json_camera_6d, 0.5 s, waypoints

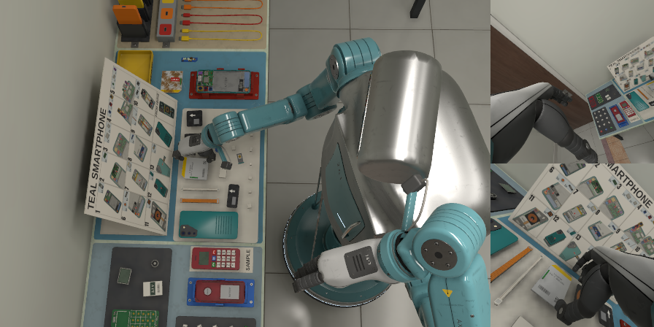R -143 -12 1511, 3 37 93, -100 -7 5, 43, tips 15 7 119, 15 86 119, 6 44 74. L 140 161 798, 4 31 95, 97 -24 4, 96, tips 15 12 123, 21 -106 124, 4 -106 125. Base. Camera 2296, -4 -32 -95
{"right": {"position": [-0.143, -0.012, 1.511], "rotation": [-0.080, 0.928, -0.365, -0.996, -0.065, 0.053], "gripper": 0.043, "thumb": [0.015, 0.007, 0.119], "index": [0.015, 0.086, 0.119], "middle": [0.006, 0.044, 0.074]}, "left": {"position": [0.140, 0.161, 0.798], "rotation": [-0.239, -0.919, 0.314, 0.970, -0.239, 0.041], "gripper": 0.096, "thumb": [0.015, 0.012, 0.123], "index": [0.021, -0.106, 0.124], "middle": [0.004, -0.106, 0.125]}, "base": [0.000, 0.000, 0.000]}

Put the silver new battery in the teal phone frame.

{"right": {"position": [-0.149, 0.003, 1.519], "rotation": [-0.081, 0.930, -0.359, -0.996, -0.066, 0.055], "gripper": 0.043, "thumb": [0.015, 0.007, 0.119], "index": [0.015, 0.086, 0.119], "middle": [0.006, 0.044, 0.074]}, "left": {"position": [0.140, 0.161, 0.798], "rotation": [-0.239, -0.919, 0.313, 0.970, -0.239, 0.041], "gripper": 0.096, "thumb": [0.015, 0.012, 0.123], "index": [0.021, -0.106, 0.124], "middle": [0.004, -0.106, 0.125]}, "base": [0.000, 0.000, 0.000]}
